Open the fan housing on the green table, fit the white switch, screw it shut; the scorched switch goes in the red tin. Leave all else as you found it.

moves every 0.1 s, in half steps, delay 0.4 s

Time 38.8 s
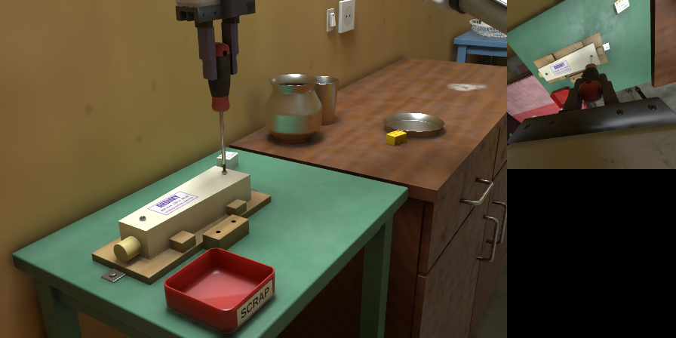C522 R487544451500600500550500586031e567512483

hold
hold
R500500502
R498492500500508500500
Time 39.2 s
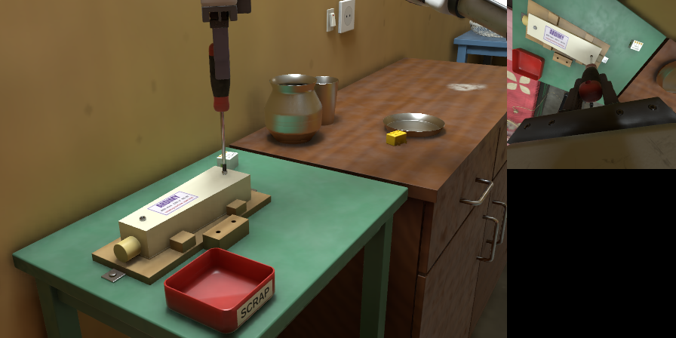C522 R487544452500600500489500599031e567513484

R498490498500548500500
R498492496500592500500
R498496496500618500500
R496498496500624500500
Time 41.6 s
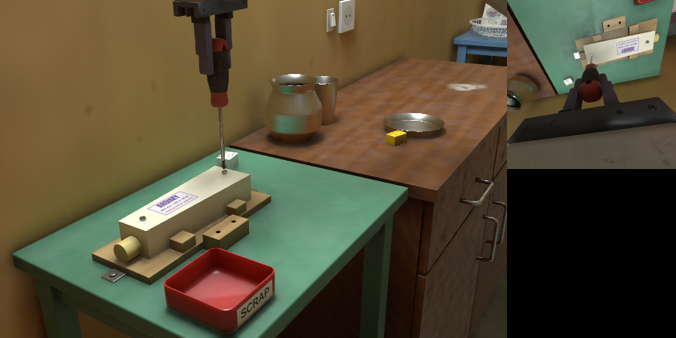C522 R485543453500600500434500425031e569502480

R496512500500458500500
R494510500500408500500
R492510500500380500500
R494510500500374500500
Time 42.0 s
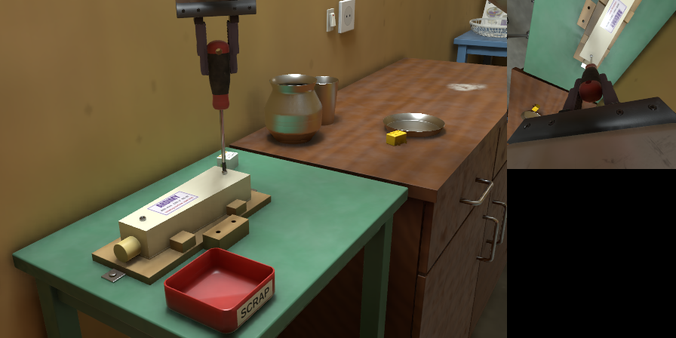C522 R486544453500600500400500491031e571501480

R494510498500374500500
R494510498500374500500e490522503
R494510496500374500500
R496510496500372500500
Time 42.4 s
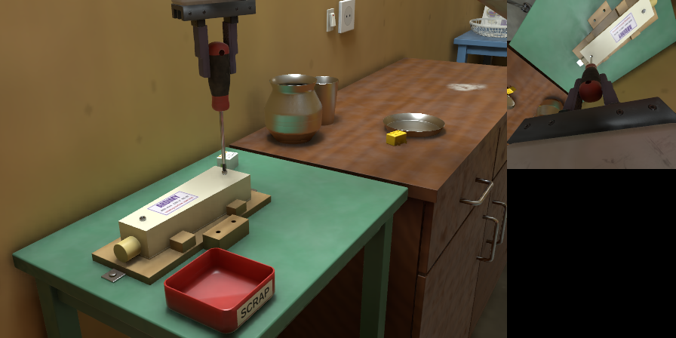C522 R485544453500600500417500444031e569504481

R498510496500372500500
R500510496500374500500
R500510496500374500500e502504502
R502510496500374500500e504500502
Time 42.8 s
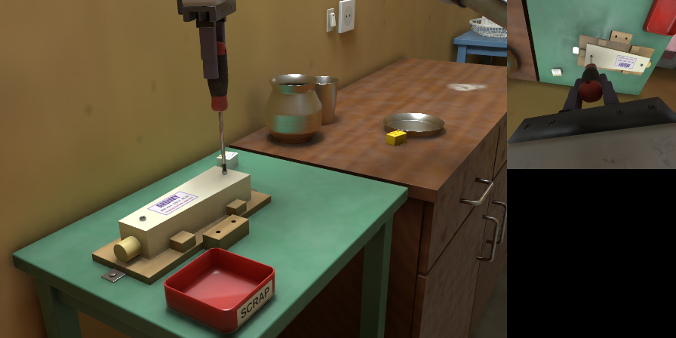C522 R484544452500600500500500400031e566510482

R502510496500374500500
R504510498500372500500e506502504
R504510500498372500500e508500504
R504510500498374500500e506508506
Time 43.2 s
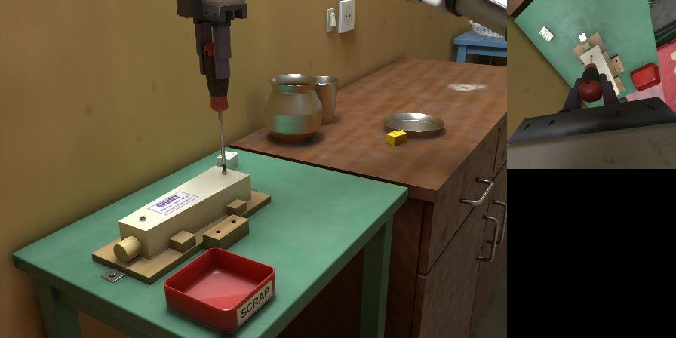C522 R484544451500600500569500428031e565512482

R504510500500374500500e508500504
R504510502500372500500e508500504
R504510504498372500500e506510506
R504510506498374500500e506502504
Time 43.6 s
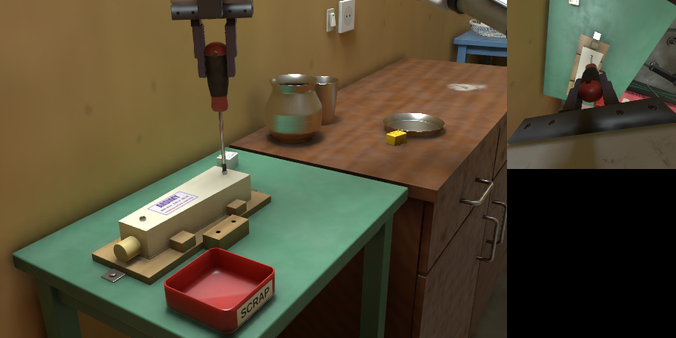C522 R485544450500600500600500507031e566511482

R502510506498374500500e504504504
R502510506500382500500
R500510504500422500500
R500510502500466500500
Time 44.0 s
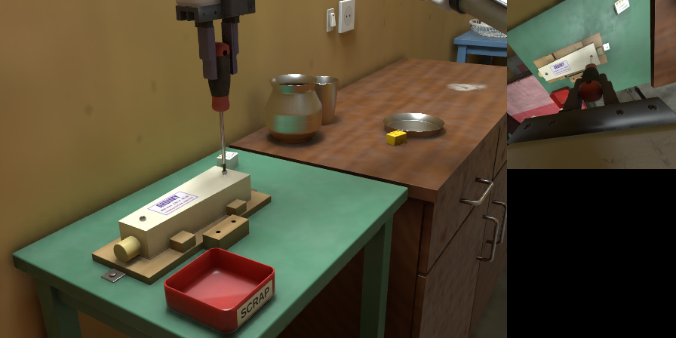C522 R487544451500600500550500587031e567511483

hold
hold
R498500500
R498490500500506498500
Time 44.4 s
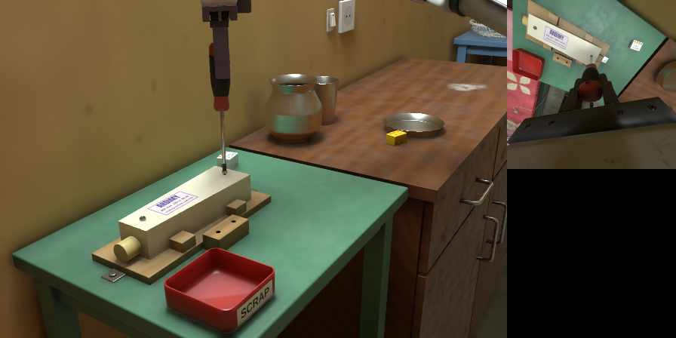C522 R487544452500600500489500599031e567513484

R498488498500546500500
R498492496500592500500
R498498496500618500500
R496500496500624500500
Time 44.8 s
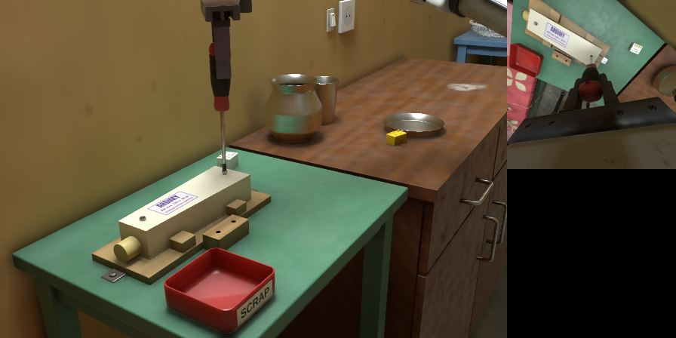C522 R487544452500600500486500599031e567512483

R496500498502624500500
R494498498500624500500
R494498498500624500500
R494500500500624500500
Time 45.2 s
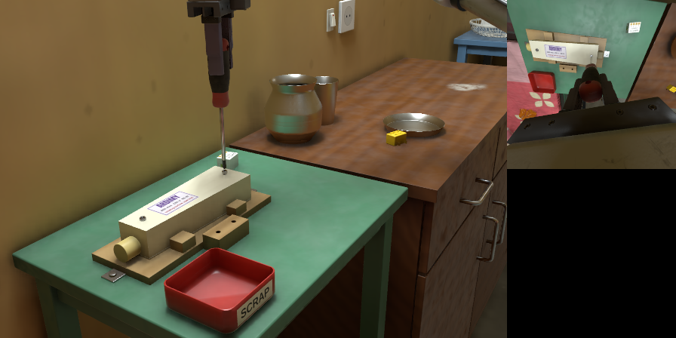C522 R487543451500600500537500593031e567509482

R494500502502624500500e500488494
R494500504502624500500
R494500504502624500500e496506500
R496498504502624500500
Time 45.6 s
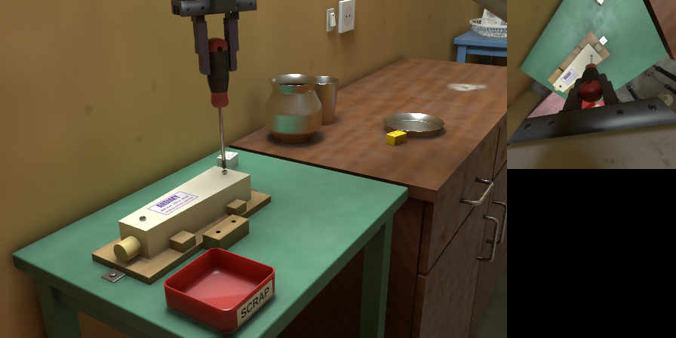C522 R486543451500600500595500532031e568504480

R498500504500624500500e500502500
R498498506500624502500e502500502
R500500508500624500500
R502500508502624500500e502502502
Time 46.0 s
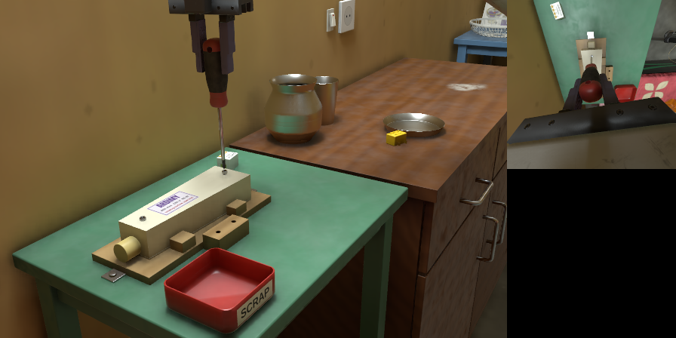C522 R484543451500600500579500439031e568502479

R504500506502626500500e504498502
R504500504500624500500e502508506
R504500504500624500500e504498502
R506502502500624500500e504504504
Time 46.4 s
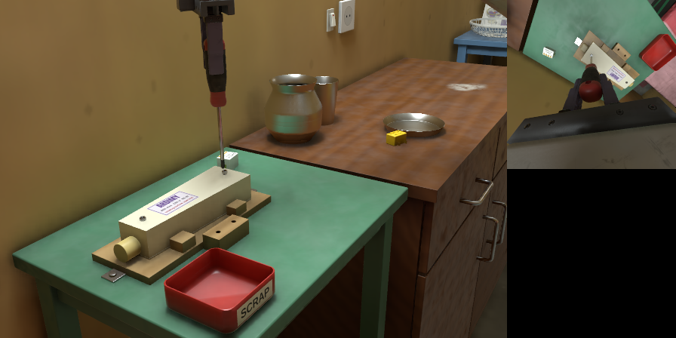C522 R484543452500600500505500400031e569501479

R506502500502624500500e506500502
R506504500500616500500
R504510500500576498500
R502514500500524498500
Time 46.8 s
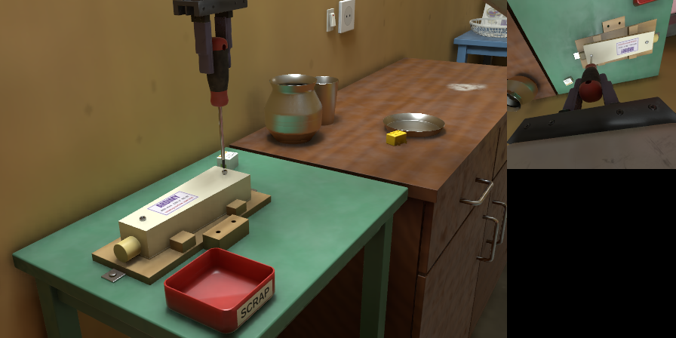C522 R485543453500600500427500432031e569502480

R498512500500458500500
R496508500500408500500
R494508500500380500500
R492508500500374500500
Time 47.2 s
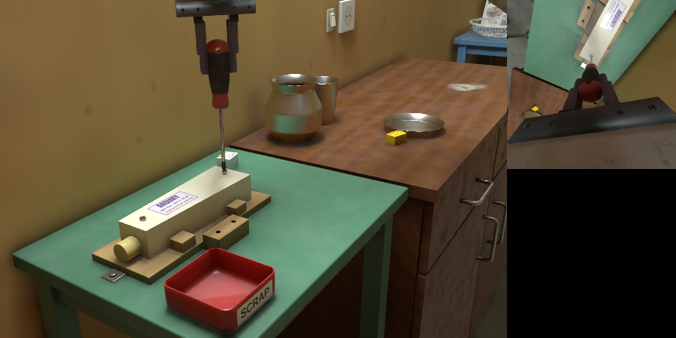C522 R486544453500600500401500489031e570501480

R494508498500374500500e488524505
R494508498500374500500e490520503
R496508496500374500500
R496508496500374500500
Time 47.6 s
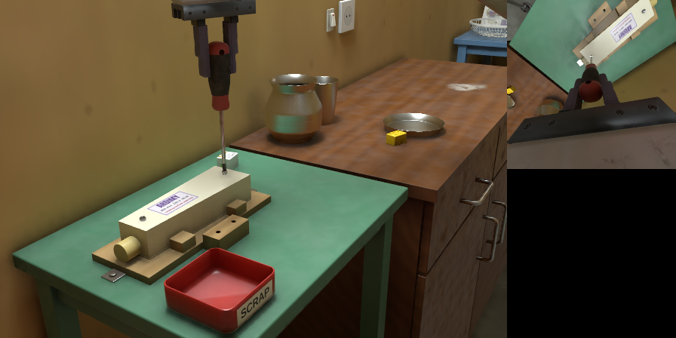C522 R485544453500600500424500435031e568506481

R498508496500372500500
R500508496500372500500
R500508496500372500500e502504502
R502508496500374500500e504500502
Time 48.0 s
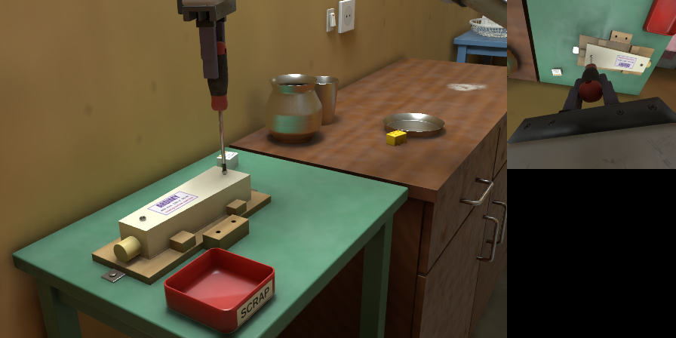C522 R484544452500600500500500400031e566510482

R502508496500374500500e502510504
R504508498500374500500e506502504
R504508500500374500500e508498504
R506508500500374500500e506508506
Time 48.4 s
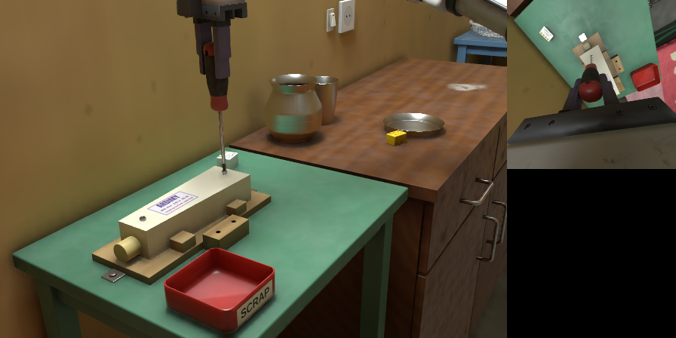C522 R484544451500600500577500436031e565511482

R504508502500372500500e508500504
R504508502500372500500e508500504
R504508504500374500500e508506506
R504508504500374500500e508500504
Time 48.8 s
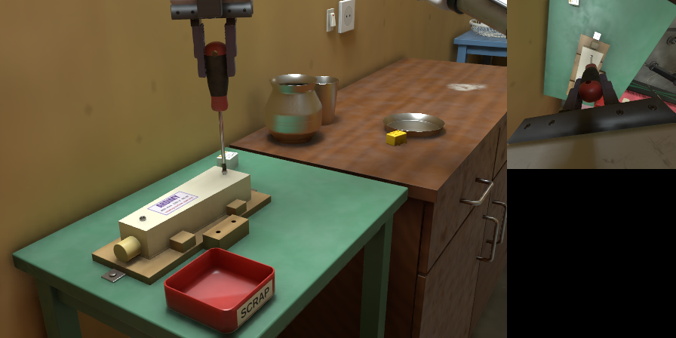C522 R485544450500600500600500506031e566511482

R502508506498374500500e506502504
R502508506500380500500
R500508504500420500500
hold
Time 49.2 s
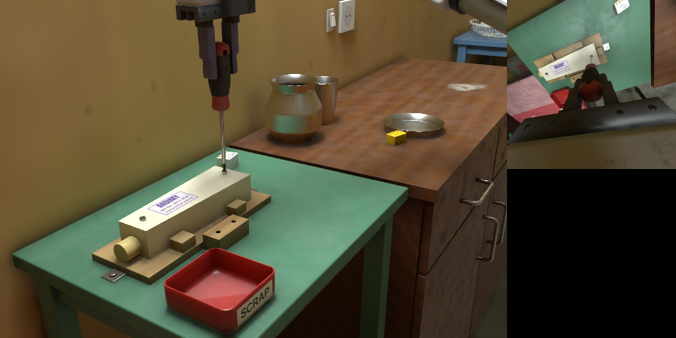C522 R487544451500600500550500586031e567511483

hold
R500508500500498500500
hold
R500500502
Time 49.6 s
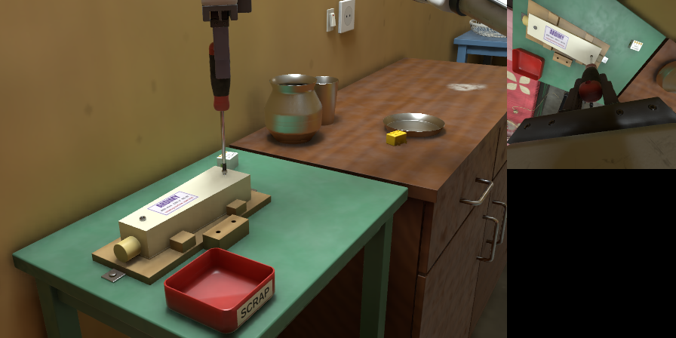C522 R487544452500600500488500599031e567513484

R498492500500506500500
R498490498500548500500
R498492496500592500500
R498496496500618500500
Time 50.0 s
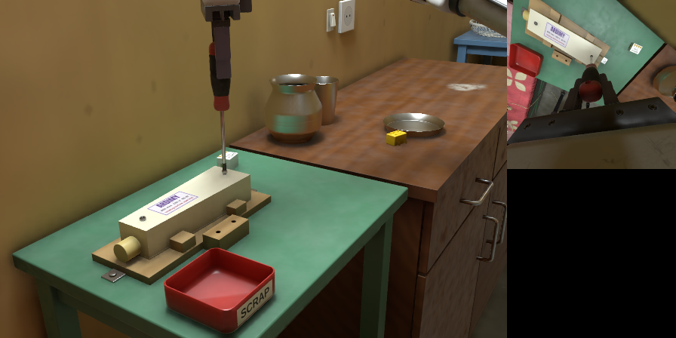C522 R487544452500600500486500599031e567513484

R496498496500624500500
R494500496500624500500
R494500498500624500500
R494500500500624500500
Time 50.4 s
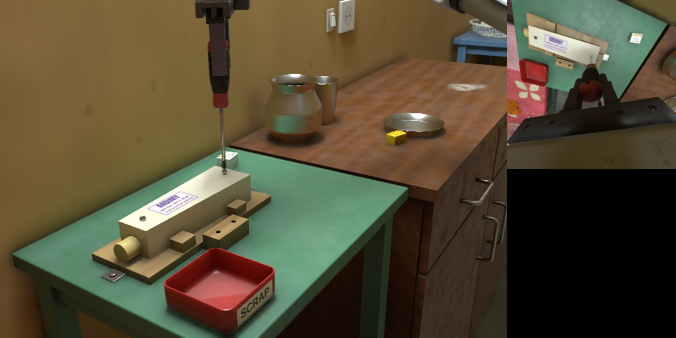C522 R487543451500600500527500596031e568509482

R494500500500624500500
R494498502502624500500e496488492
R494498504502624500500
R494500504500624500500e496506500
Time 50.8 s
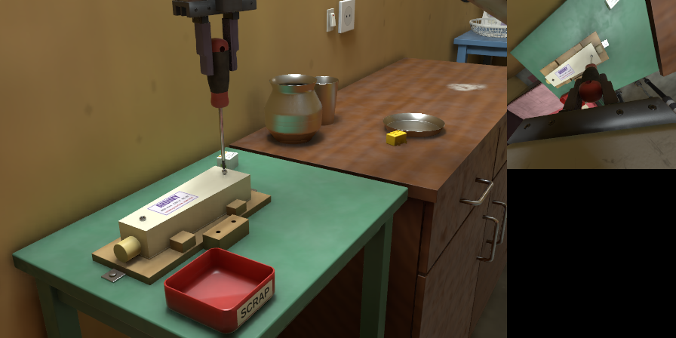C522 R486543450500600500586500551031e568505481

R496500506500624500500
R498502506500624500500e502502502
R500498506502624500500e500500502
R500500504502624500500
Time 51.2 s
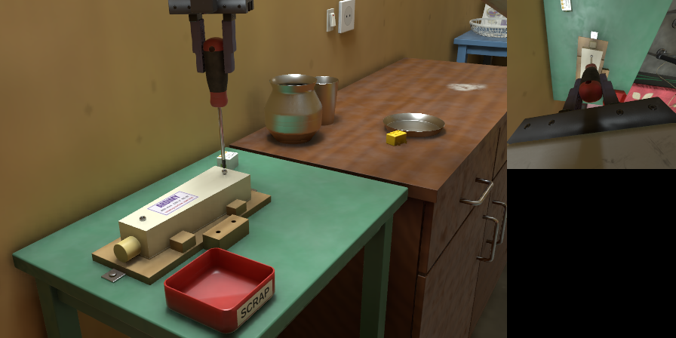C522 R485543451500600500595500468031e568501479

R502500506502624500500e500502502
R504500506502624500500
R504500506500624500500e504510506
R504498504500624500500
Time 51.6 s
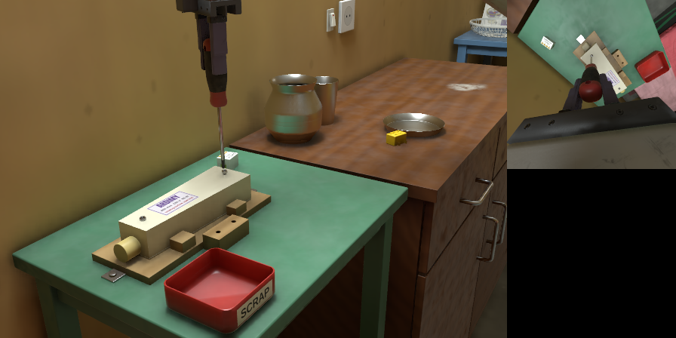C522 R484543452500600500536500407031e568502479

R504500502500624500500e504504504
R506502502502624500500e506500504
R506506500500616500500
R504510500500576500500
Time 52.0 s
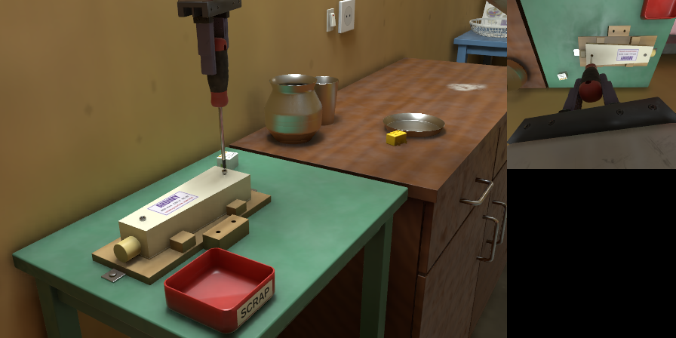C522 R484543453500600500452500412031e569501479

R502514500500524500500
R498512500500458500500
R494510502500408500500
R492510500500380500500
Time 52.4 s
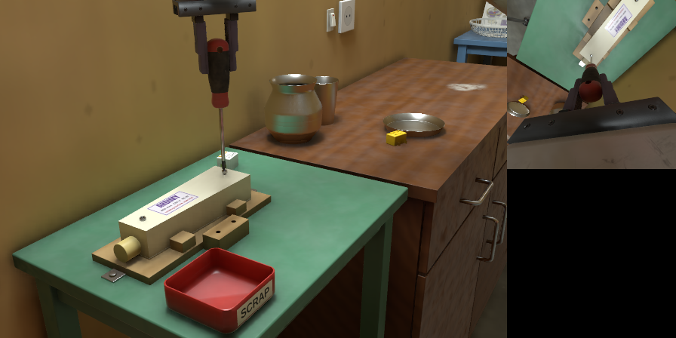C522 R486544453500600500401500486031e571500480

R492510500500374500500
R494510498500374500500
R494510498500374500500e490522503
R496510496500374500500
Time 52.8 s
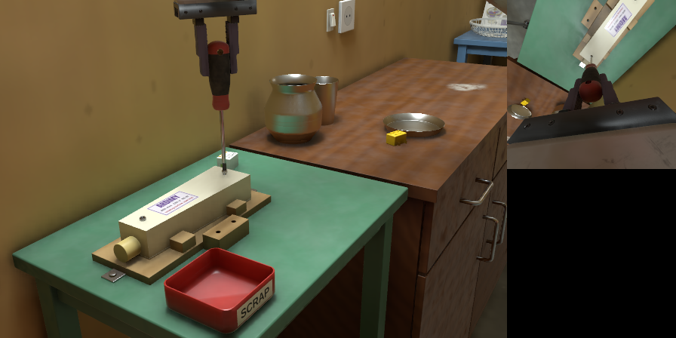C522 R485544453500600500407500462031e570502481

R498510496500374500500
R498510494500372500500
R500510496500372500500
R500510496500374500500e502506502
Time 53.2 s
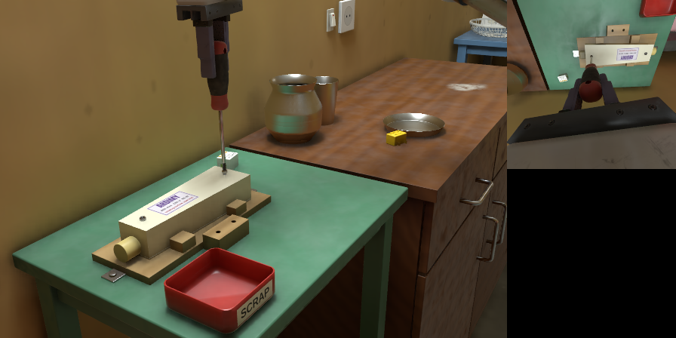C522 R484544452500600500479500402031e566508481

R502510496498374500500e504502502
R502510496500374500500
R504510498500372500500e506502504
R504510500498374500500e506500504
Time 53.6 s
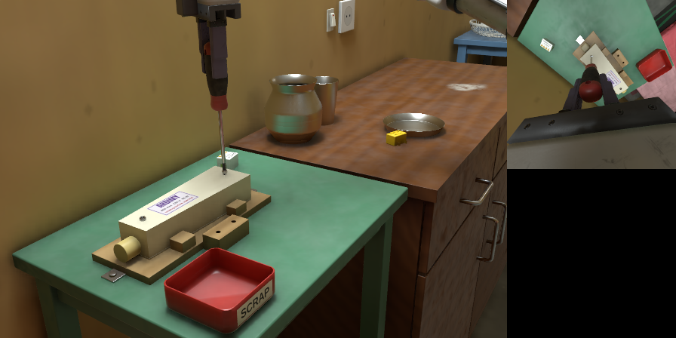C522 R484544451500600500561500421031e565511482

R506510500498374500500
R504510500500372500500e508506506
R504510502500372500500e508500504
R504510504498374500500e504508506
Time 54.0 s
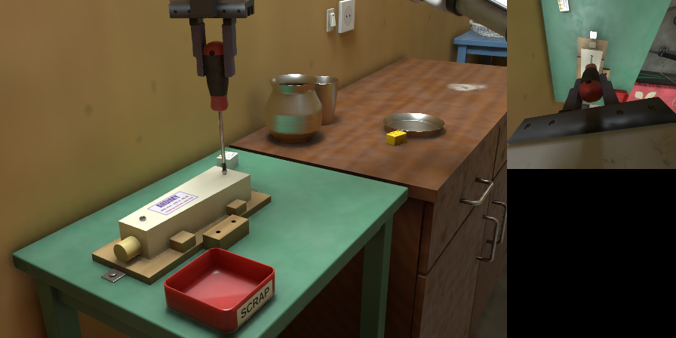C522 R485544450500600500600500496031e566511482

R504510504498374500500e506500504
R502510506498374500500e506502504
R502510506500380500500e504512506
R500510504500420500500
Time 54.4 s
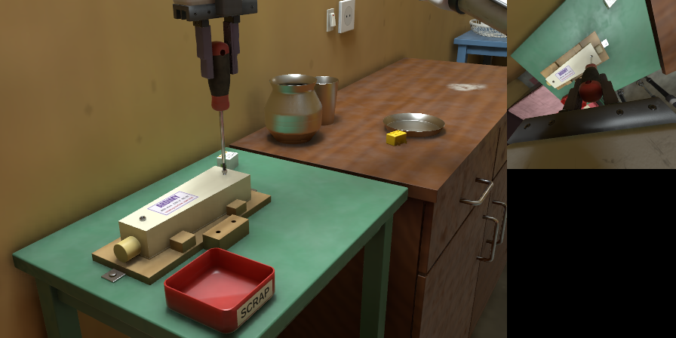C522 R486544451500600500568500574031e567512483

hold
hold
hold
R500500500
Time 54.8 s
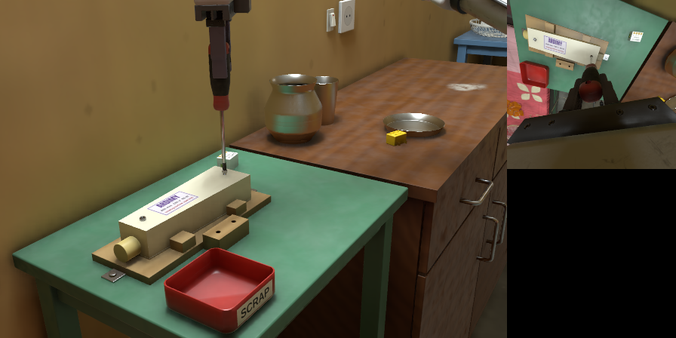C522 R487544452500600500492500600031e567512483

R500490500500506500500
R498488498500546500500
R498492496500592500500
R496498496500618500500
R496500496500624500500
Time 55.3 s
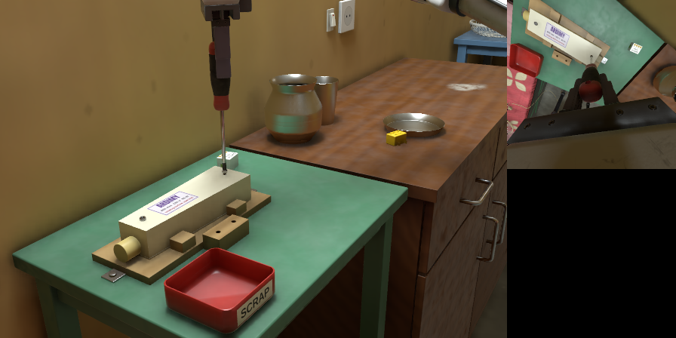C522 R487544452500600500486500599031e567512483

R494498498500624500500
R494498498500624500500
R494500500500624500500
R494500500500624500500e502482492
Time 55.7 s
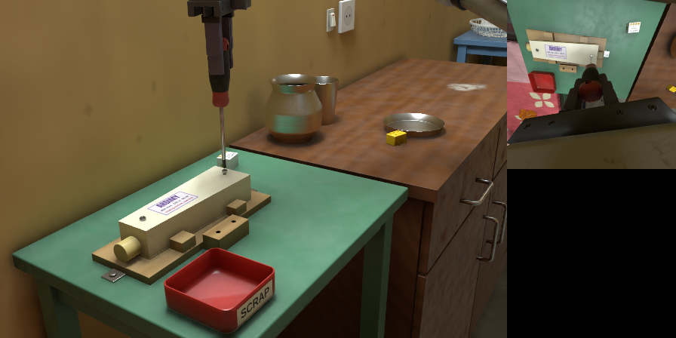C522 R487543451500600500537500593031e567509482

R494500502502624500500e500490494
R494500502502624500500
R494500504502624500500e498498498
R496498504500624502500
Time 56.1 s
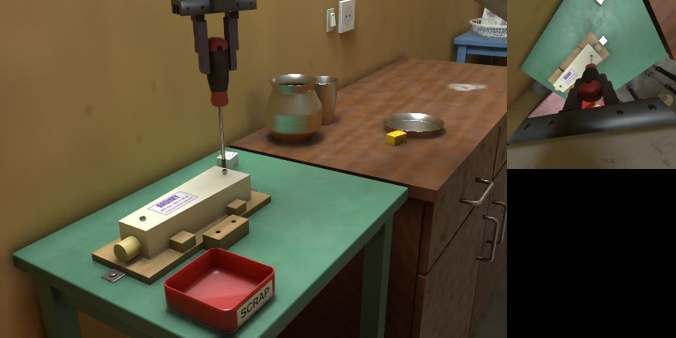C522 R485542451500600500598500521031e568502480

R498500506500624500500e498510504
R500500506502624500500
R500500506500624500500e500504502
R502498506502624500500e502502502
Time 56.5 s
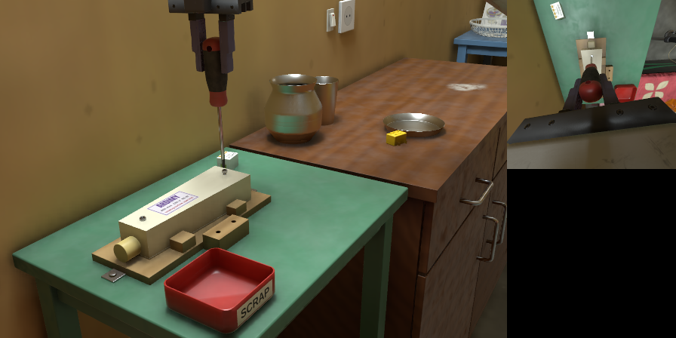C522 R484542451500600500579500439031e568501479

R504500506500624500500
R504500506500624500500e504502504
R504498504500624500500
R504500502500624500500e502506504
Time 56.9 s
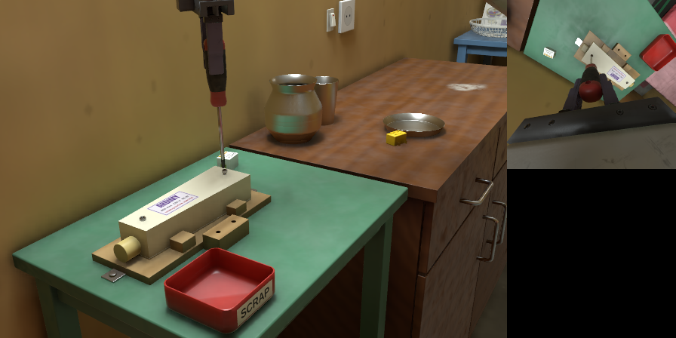C522 R484542452500600500505500400031e568502479

R506502502502624498500e504502502
R506506500500616498500e504506504
R504512500500576500500e502510506
R502516498500524500500e497522510
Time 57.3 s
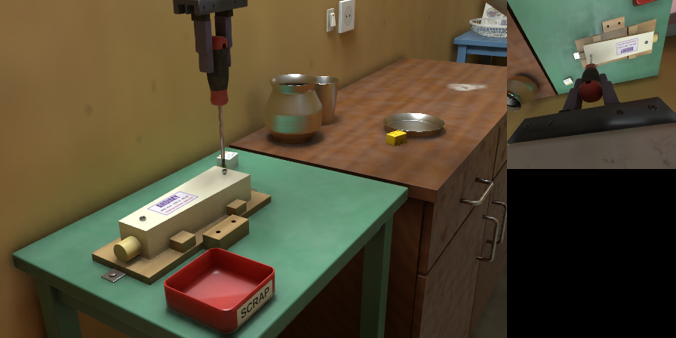C522 R485542453500600500427500432031e569501480

R498512500500458500500e491528510
R494508500500408500500
R492508500500380500500e490520503
R494508500500374500500
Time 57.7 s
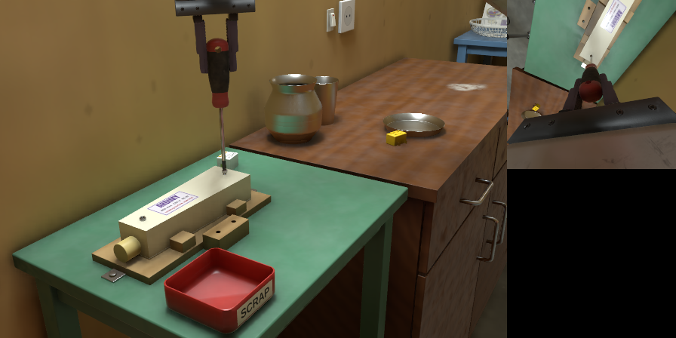C522 R486544453500600500400500491031e570503481

R494508498500374500500
R494508498500374500500
R496508496500374500500
R496508496500372500500
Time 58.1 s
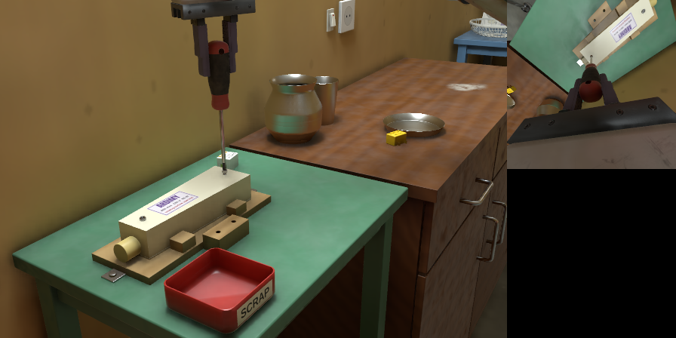C522 R485544453500600500418500443031e568507482

R498508494500372500500e498504500
R500508496500374500500e502500500
R502508496500374500500e502508504
R502508496498374500500e504500502
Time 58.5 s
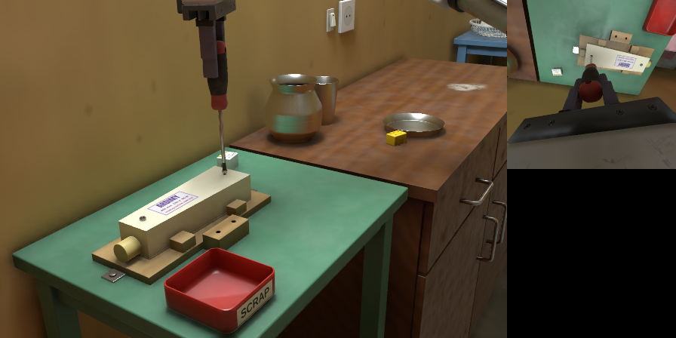C522 R484544452500600500500500400031e565512482

R502508498500372500500e504498502
R504508498500372500500e504508504
R504508498500374500500e506500504
R504508500498374500500e508498504
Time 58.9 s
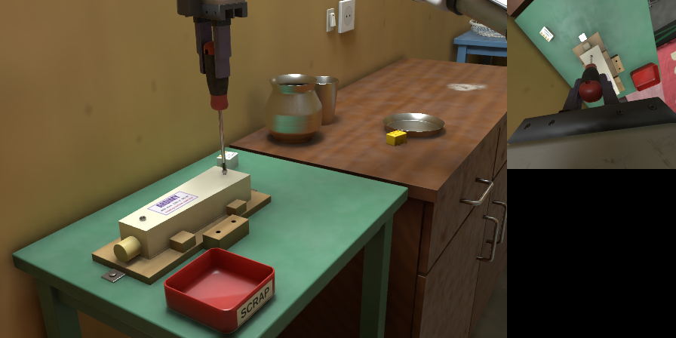C522 R484544451500600500569500428031e565512482

R506508500498374500500
R506508502500372500500e506502504
R504508504500372500500e508500504
R504508504498374500500
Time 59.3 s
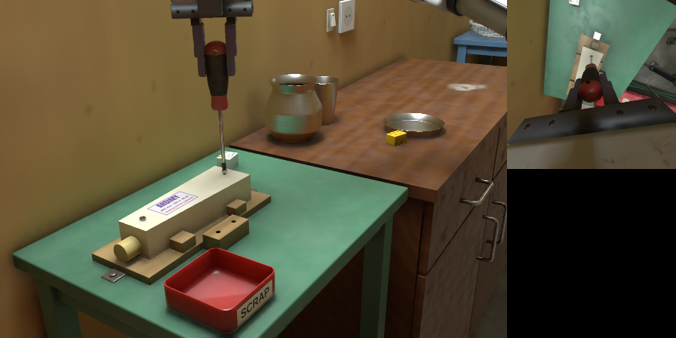C522 R485544450500600500599500517031e566511482

R502508506498374498500
R502508506500382498500e504500502
R500508504500422500500e510488501
R500508502500466500500
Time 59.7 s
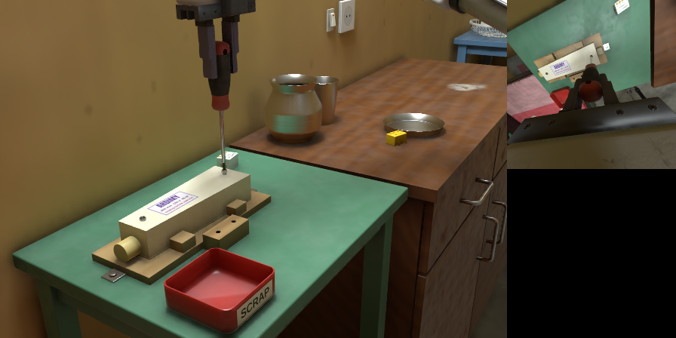C522 R487544451500600500550500587031e567512483

hold
hold
R500502500
R500494500
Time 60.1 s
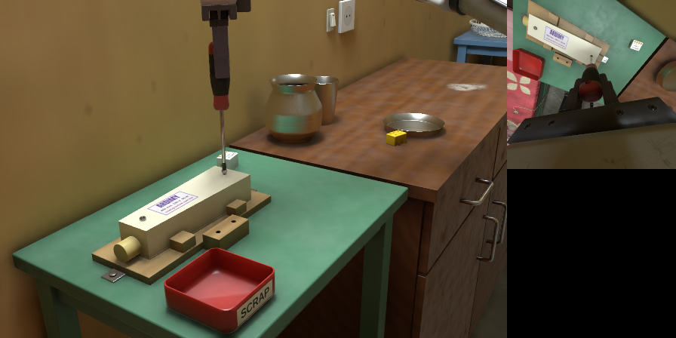C522 R487544452500600500487500599031e567511483

R500486500
R500480500
R500484500
hold
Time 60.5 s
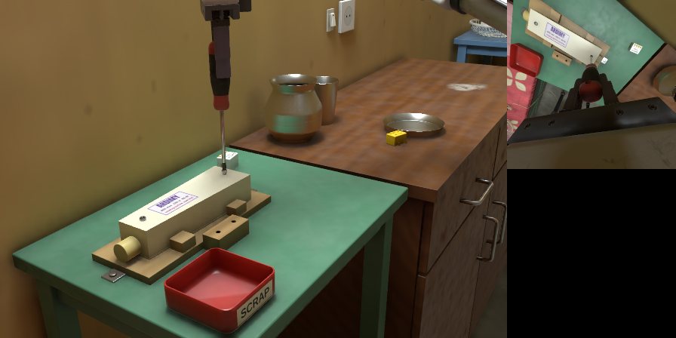C522 R487544452500600500486500599031e567511483

hold
hold
R496500494500528500500
R491500487500558500500
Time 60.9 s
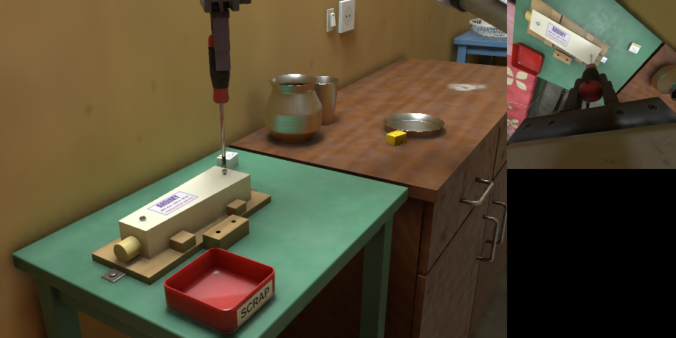C522 R487541452500600500485500599031e567510482

R485500479500588500500
R481500475500606500500
R481500473500618500500
R481500475502620500500
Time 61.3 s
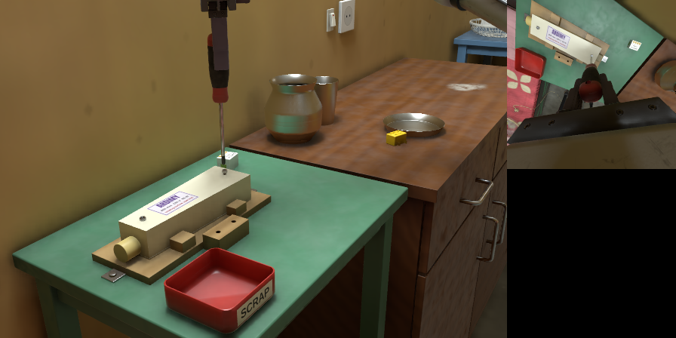C522 R486541450500600500504500600031e567509482

R481500473502620502500
R481498473500620502500e485480479
R481498473500620500500e481492481
R481500473500618500500e479496481
